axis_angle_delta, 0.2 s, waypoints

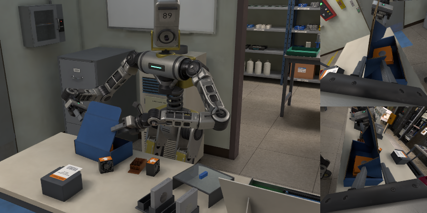R 471 -166 156, 18 89 -42, 84 9 54, 41. L 446 60 155, 36 -83 -42, -84 -9 -54, 41. Base. Camera 1406 1251 791, -69 -65 -32, -68 73 -1

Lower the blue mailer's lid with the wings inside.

right position: -2.0 0.0 -2.4; rotation: 0.11 -0.99 0.00 8.5; gripper: 4.1
left position: -1.9 -0.2 -2.3; rotation: 0.11 -0.99 0.00 9.2; gripper: 4.0
base: 0.0 0.0 0.0
